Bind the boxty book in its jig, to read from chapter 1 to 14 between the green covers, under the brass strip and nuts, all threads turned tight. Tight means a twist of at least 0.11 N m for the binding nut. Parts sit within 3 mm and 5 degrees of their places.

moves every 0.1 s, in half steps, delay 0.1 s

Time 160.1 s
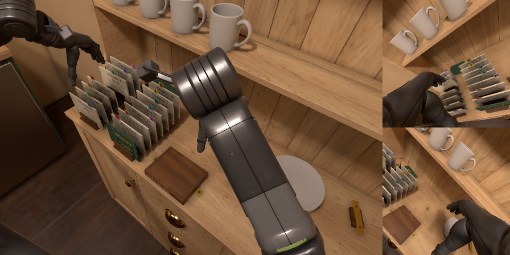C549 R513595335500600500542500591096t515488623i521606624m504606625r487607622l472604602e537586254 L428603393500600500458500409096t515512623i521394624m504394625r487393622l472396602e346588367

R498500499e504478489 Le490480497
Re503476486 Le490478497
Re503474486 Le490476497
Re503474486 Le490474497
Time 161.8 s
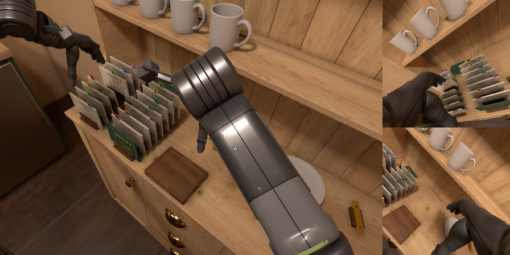C549 R513595335500600500542500591096t515488623i521606624m504606625r487607622l472604602e538574247 L428603392500600500458500409096t515512623i521394624m504395625r488394622l472396602e342576365

Li495500500m501553474r501555484l504540505
Li495500500m502552453r502559458l507562484
Lm502531457r502539446l506553457
Lm501510474l503526456
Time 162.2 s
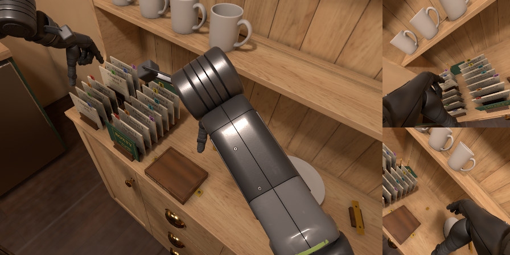C549 R513595335500600500542500591096t515488623i521606624m504606625r487607622l472604602e538574247 L428603392500600500458500409072t515512623i516395624m506455583r489458584l478458589e342576365

Ll500503472
Ll500499490
Lr500500499l500499497
Ll501500498
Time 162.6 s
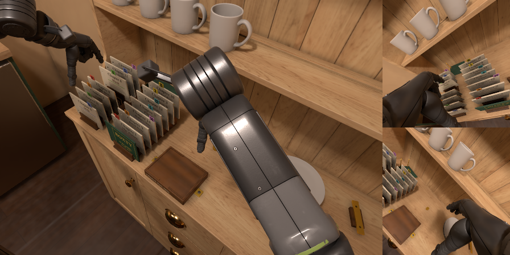C549 R513595335500600500542500591096t515488623i521606624m504606625r487607622l472604602e538574247 L428603392500600500458500409072t515512623i515395624m506456575r490460567l479461560e342576365

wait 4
R499498497
R500498496 B501501500
R500498491 B502503501
R501498489 B503504501
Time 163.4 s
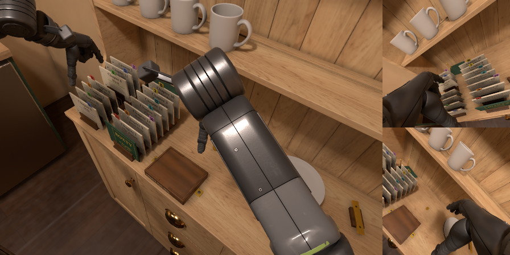C549 R513595335500600500542500591096t515488623i521606624m504606625r487607622l472604602e538574247 L428603393500600500458500409072t515512623i515395624m506456575r490460567l479461560e341576366

R504496489 B504505501
R506496485 B504506501
R508498482 B505507501
R507498479500502500500 B505508502
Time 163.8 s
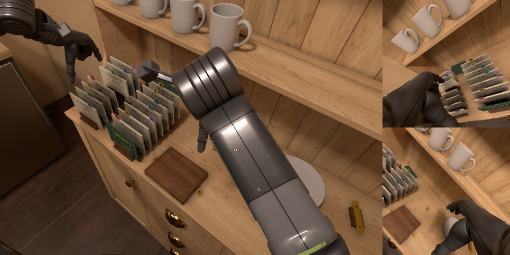C549 R513595335500600500542500591096t515488623i521606624m504606625r487607622l472604602e537576248 L426603396500600500458500409072t515512623i515395624m506456575r490460567l479461560e339576368

R510498478 B506509502
R511498476 B507510502
R512496475 B508510502
R515498474 B508511502
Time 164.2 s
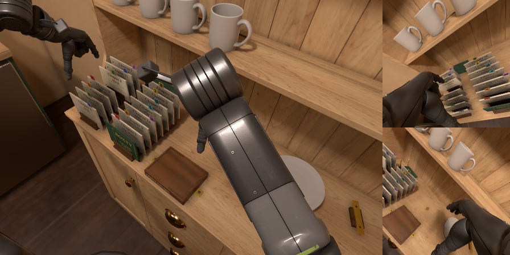C549 R513595335500600500542500591096t515488623i521606624m504606625r487607622l472604602e536578248 L423603400500600500459500409072t515512623i515395624m506456575r490460567l479461560e336576372

R517498470 B508512502
R516498468500502500500 B508512502
R514496467 B509513503
R516498468 B510513503
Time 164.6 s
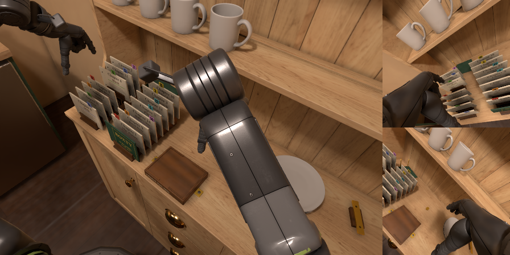C549 R513595335499600500542500591096t515488623i521606624m504606625r487607622l472604602e534581249 L419603405500600500460500409072t515512623i515395624m506456575r490460567l479461560e333576376

R518498469 B510514503
R518498469498502499500 B510514503
R517498466 B510514503
R518498464 B510514502
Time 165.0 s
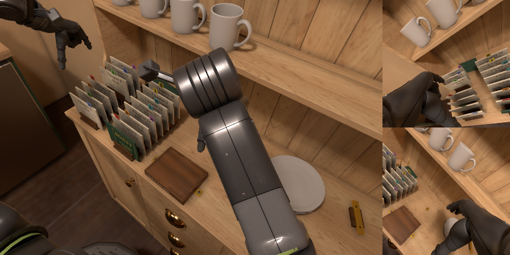C549 R513595336500600500542500591096t515488623i521606624m504606625r487607622l472604602e530586251 L414603412500600500460500408072t515512623i515395624m506456575r490460567l479461560e328576383

R518498464 B510514502
R518496464500502500500 B509514503
R518496464 B509514503
R516498468 B509513503
